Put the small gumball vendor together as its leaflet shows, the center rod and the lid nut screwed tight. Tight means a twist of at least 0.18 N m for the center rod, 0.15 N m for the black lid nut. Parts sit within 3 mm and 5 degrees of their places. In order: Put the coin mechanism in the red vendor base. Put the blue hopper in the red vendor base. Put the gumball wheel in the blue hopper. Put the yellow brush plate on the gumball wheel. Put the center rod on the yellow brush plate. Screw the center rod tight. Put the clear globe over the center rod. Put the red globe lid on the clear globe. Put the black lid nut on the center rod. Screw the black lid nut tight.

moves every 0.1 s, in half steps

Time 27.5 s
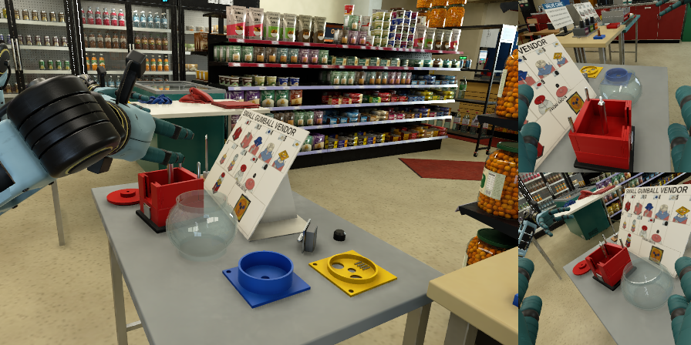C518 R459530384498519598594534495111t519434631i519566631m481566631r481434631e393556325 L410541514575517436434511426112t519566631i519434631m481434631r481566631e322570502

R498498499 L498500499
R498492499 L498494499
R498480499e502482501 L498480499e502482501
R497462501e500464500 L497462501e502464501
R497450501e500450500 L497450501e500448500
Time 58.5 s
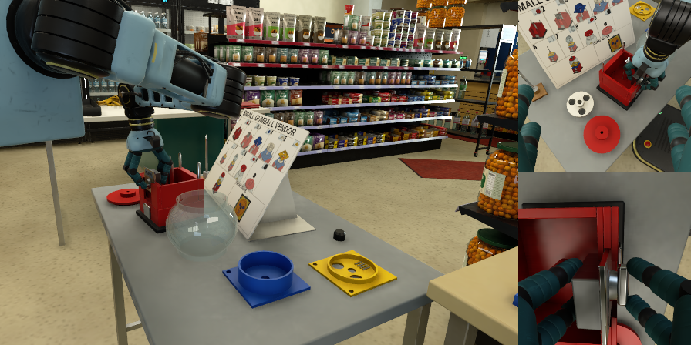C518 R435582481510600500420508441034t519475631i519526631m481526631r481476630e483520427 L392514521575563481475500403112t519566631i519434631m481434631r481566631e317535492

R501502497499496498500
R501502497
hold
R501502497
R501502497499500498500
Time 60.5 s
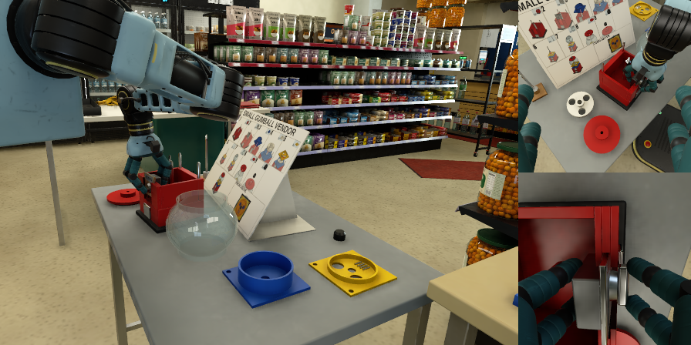C518 R435585481511599501420509440034t519475631i519526631m481526631r481476630e483521427 L392514521575563481475500403112t519566631i519434631m481434631r481566631e317535492

R501502497502498499500
R501502497502500499500
R501502497
R501502497502502499500
R501502497501502497500
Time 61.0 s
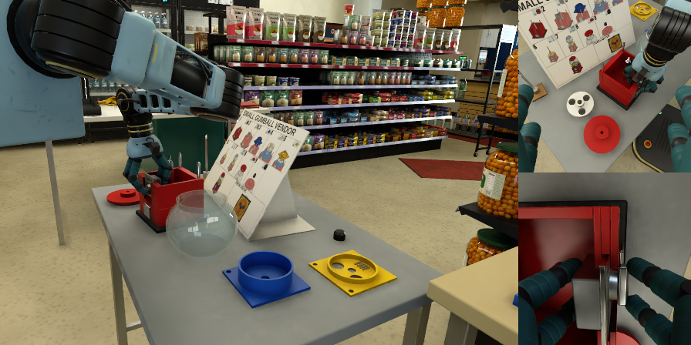C518 R435586481512599501420510441034t519475631i519526631m481526631r481476630e483521427 L392514521575563481475500403112t519566631i519434631m481434631r481566631e317535492

R501502497
R501502497
R501502497
R502504499
hold
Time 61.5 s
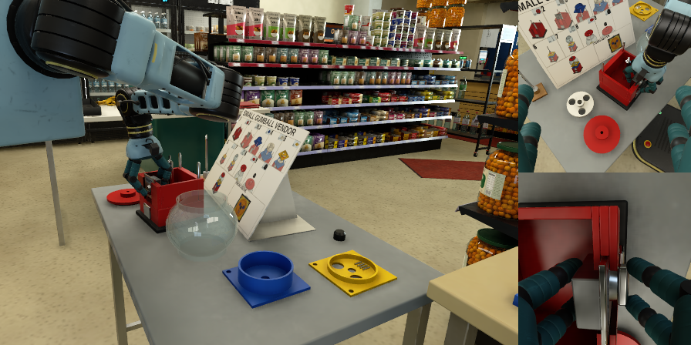C518 R435586481513599501420511441034t519475631i519526631m481526631r481476630e482521427 L392514521575563481475500403112t519566631i519434631m481434631r481566631e317535492

R501502497
R501502497
R501504497
hold
R502502499500498500500
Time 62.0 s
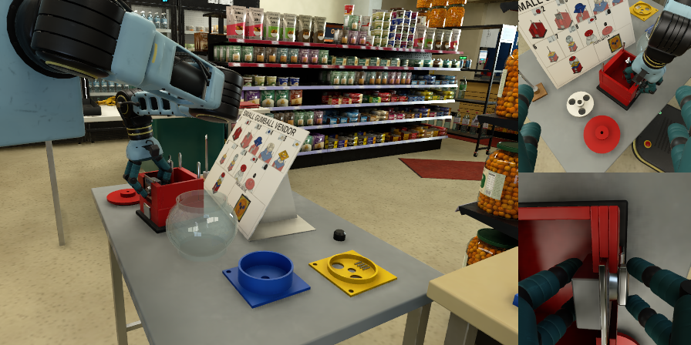C518 R435587481513599502420511441034t519475631i519526631m481526631r481476630e482522427 L392514521575563481475500403112t519566631i519434631m481434631r481566631e317535492

R501502497
R501502497
R501504497501500502500
hold
hold
